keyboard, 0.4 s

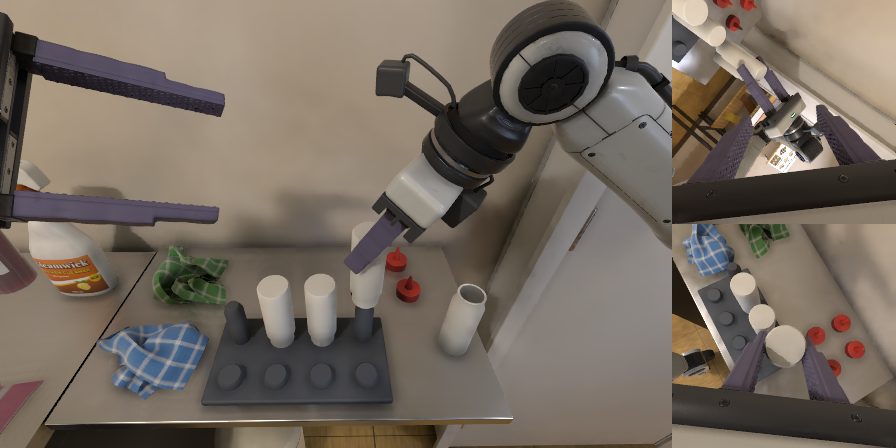R 41 268 299, -37 88 28, 58 -1 81, 45. L -109 111 238, 88 33 33, 0 -71 71, 85. Base. Head 0 37. Camera 1379, 0 60 80, 100 0 0

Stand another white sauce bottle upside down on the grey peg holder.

R> f5 x5
